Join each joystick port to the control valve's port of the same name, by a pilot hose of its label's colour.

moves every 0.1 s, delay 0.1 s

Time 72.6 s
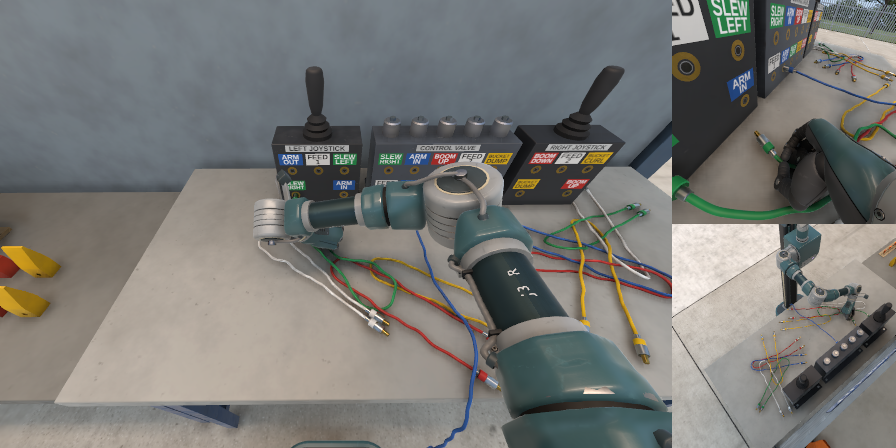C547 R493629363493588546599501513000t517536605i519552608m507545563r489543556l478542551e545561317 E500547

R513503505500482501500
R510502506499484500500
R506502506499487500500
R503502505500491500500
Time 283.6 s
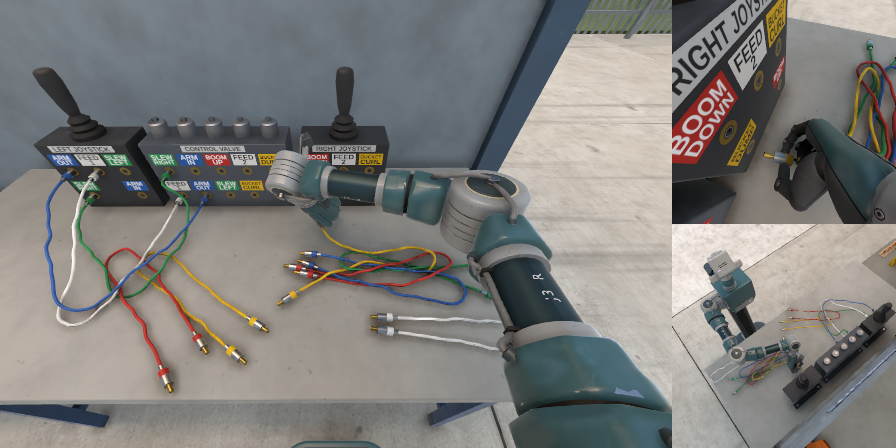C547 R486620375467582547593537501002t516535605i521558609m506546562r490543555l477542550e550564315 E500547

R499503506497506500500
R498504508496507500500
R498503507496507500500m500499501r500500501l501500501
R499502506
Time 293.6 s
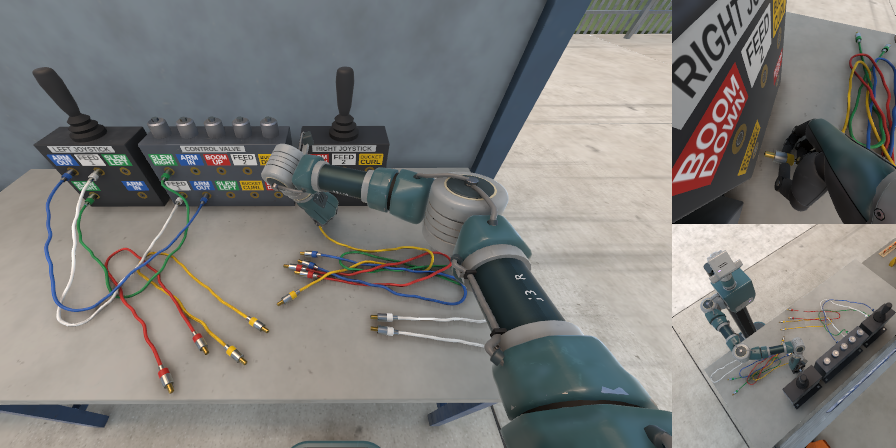C547 R486623378472585545592537487001t516536605i520558610m506546562r490543555l477543550e544565316 E500547

hold
R499498499
hold
hold
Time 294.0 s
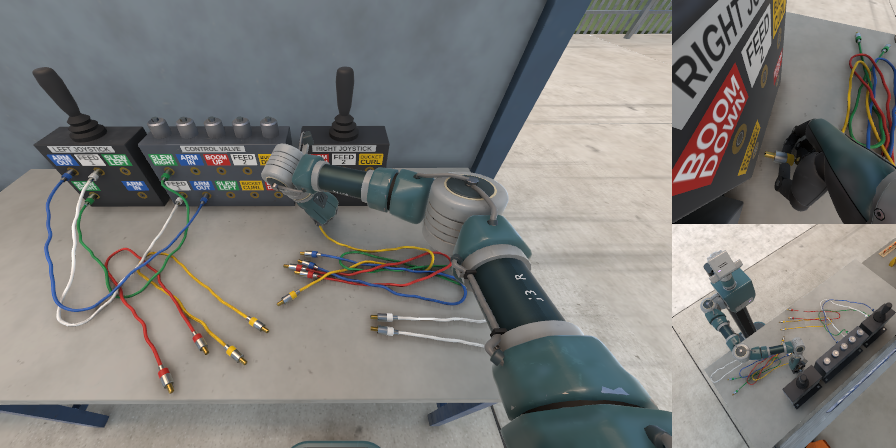C547 R486622378472585545592537487001t516536604i520558610m506545563r490543555l478542550e544565316 E500547

R500500499
hold
R500499502500501500500
R499498504500502500500
R499498504501502500500
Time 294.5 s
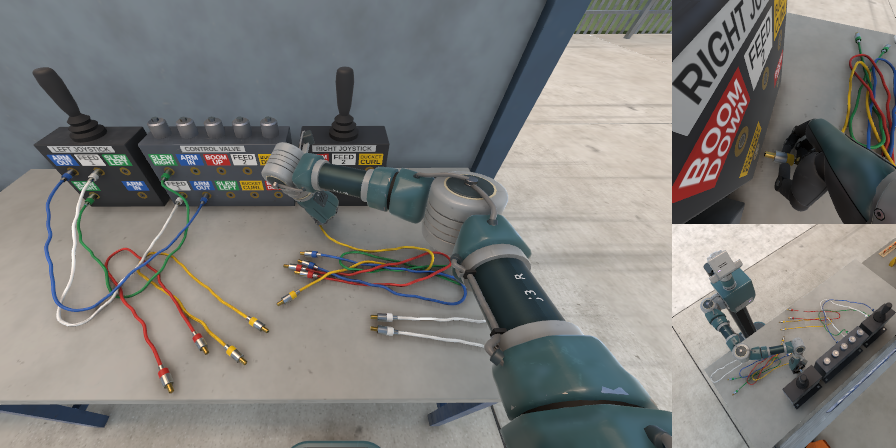C547 R486622379472585545592537487001t516536604i520558610m506545563r490543555l478542551e543565316 E500547

R498498503501502500500
R499499504
R499499504
R500500504
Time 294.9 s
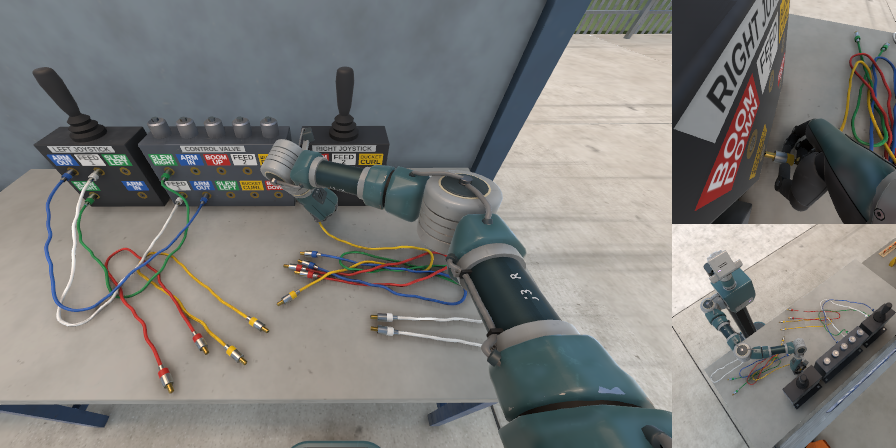C547 R486622381473585546591537485001t516536604i520558610m506545563r490543555l478542551e542564316 E500547

R500499503
R499499502
Rt504516492i502481487
Rt505519490i503478484
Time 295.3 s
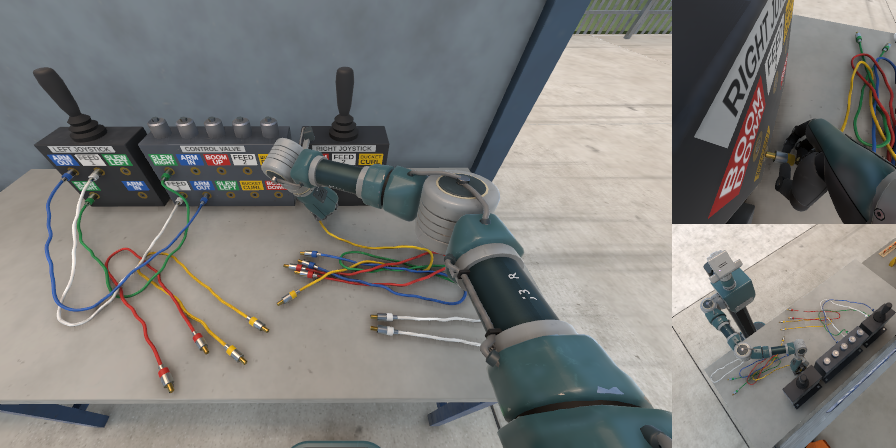C547 R486622382473585546591537485001t515536604i520558609m506545563r490543556l478542551e541564316 E500547

Rt505521488i504476482
R499499500t507525484i506473478
R499499497t507527482i507472475
R499499493
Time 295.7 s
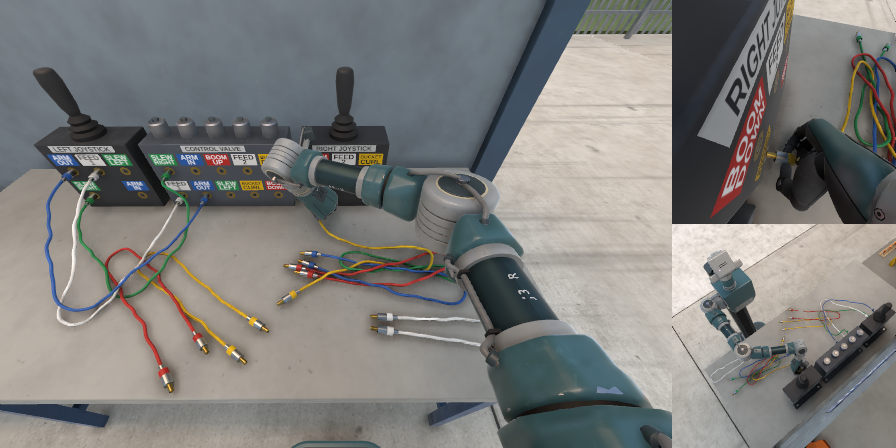C547 R486622382473584546591538485000t515537603i518558609m506545563r490543556l478542551e541564316 E500547

R500499489t505520487i505480483
R500499489t504519488i504483487m500500501
R500500492t504517490i504484489
Rt504518489i504483488
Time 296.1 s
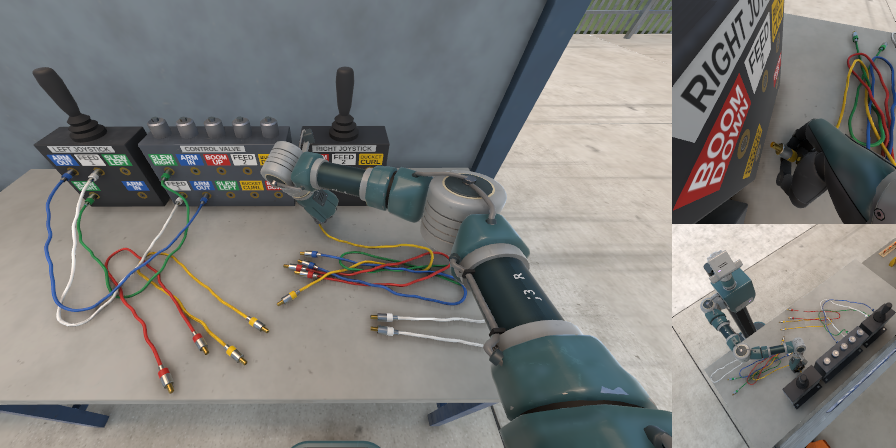C547 R486622378473584546591538485000t516542604i520550606m506545562r490543556l478542551e543564316 E500547

Rt504519488i504482486
hold
R499499499t505520487
R499499498500499499500i504482485
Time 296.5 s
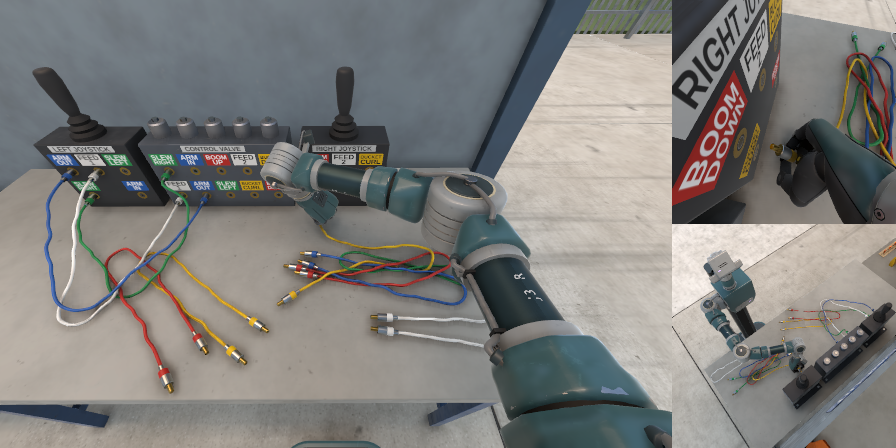C547 R486622378473585546591537485000t516542605i520550607m506546562r490543556l478542551e543564316 E500547

R498499496500498499500
R498499493500495498500
R498498491500493496500
R498498489501491495500
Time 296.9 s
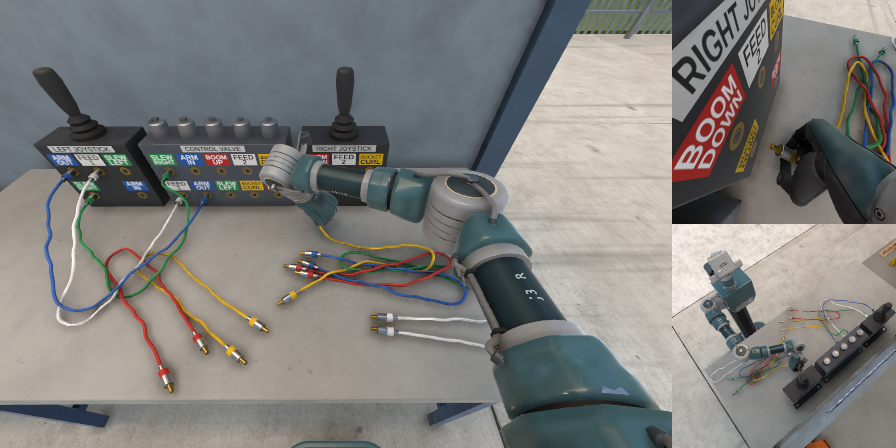C547 R486622376473585545593535489000t516542605i520550607m506546562r490543556l478542551e544564316 E500547

R498499488501489495500
R498499487502486494500
R496499486502483493500
R495500486502482492500t505521485i505480483
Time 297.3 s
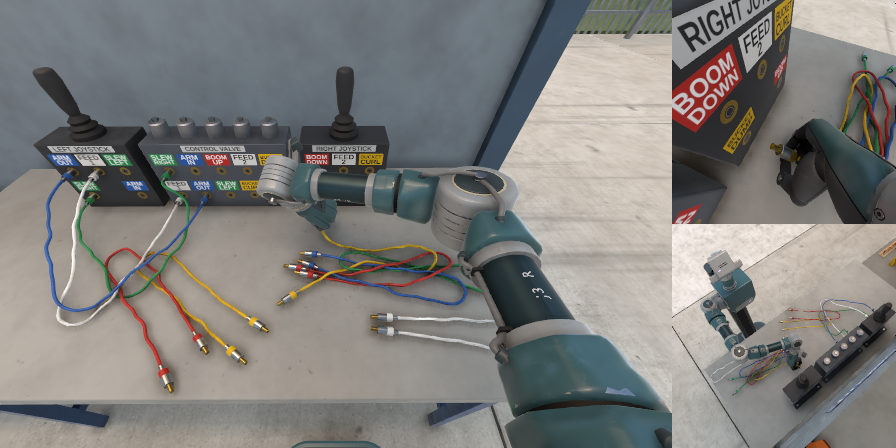C547 R485621371472587541596527507000t516542605i520550607m506546562r490543556l478542551e546563316 E500547

R496501488503482493500
R496502490504482493500t505520486i504481484
R497503491504481494500
R496504491503481494500
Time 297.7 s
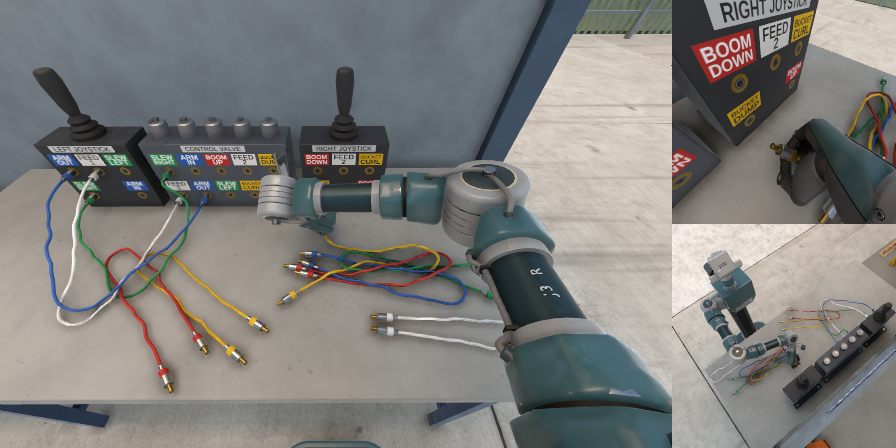C547 R483622367471588538593516534000t516542605i520550607m506546562r490543556l478542551e549560316 E500547

R497505492504482495500
R497506492504482495500
R497507493504482496500
R498508494503485496500
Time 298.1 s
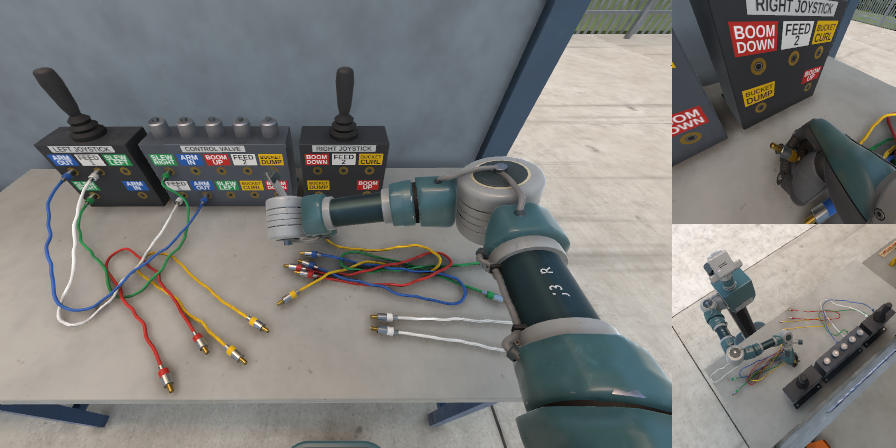C547 R482625364468588534581507558000t516542605i520550607m506546562r490543556l478542551e553559316 E500547

R499508496503488497500
R499507498502492498500
R500506499501495499500
R499504499
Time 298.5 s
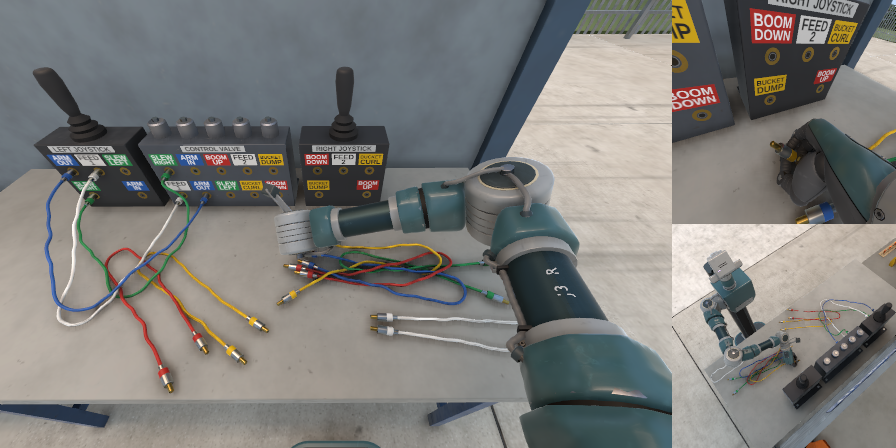C547 R482628363466588532571502570000t516542605i520550607m506546562r490543556l478542551e556559315 E500547

R500501499500499500500
hold
hold
hold
